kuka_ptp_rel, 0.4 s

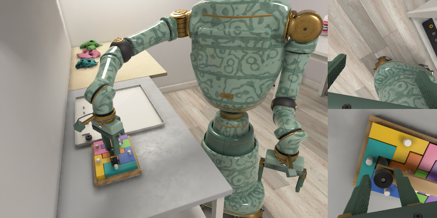R joints 89 31 -90 59 -125 97 12, 621 -273 866, 1 0 -100, -23 -97 0, 37. L joints 11 -3 5 105 48 -136 45, 401 254 709, 0 0 -100, 0 -100 0, 110. Torso joints 293. Base. Camera 1073 196 1373, -75 -42 -51, -45 89 -7

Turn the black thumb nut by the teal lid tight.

R: PTP_REL {A1 2.51, A2 0.02, A3 -5.43, A4 0.13, A5 5.37, A6 -3.05, A7 -47.13}
